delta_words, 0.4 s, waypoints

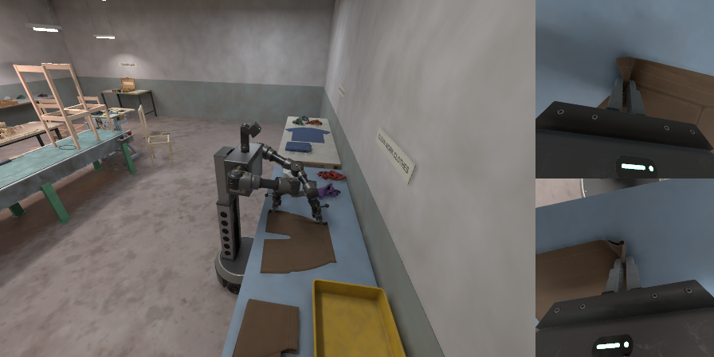R 72 1164 1461, -14 99 1, 8 0 100, 7. L 440 1163 1323, 39 92 -4, -8 0 -100, 9. Base. Camera 1180, 1 50 86, 100 -2 0

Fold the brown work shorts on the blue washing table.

R down 3 near 4 tipaway 0 open 1 L down 3 near 4 tipaway 0 close 1 B500500500
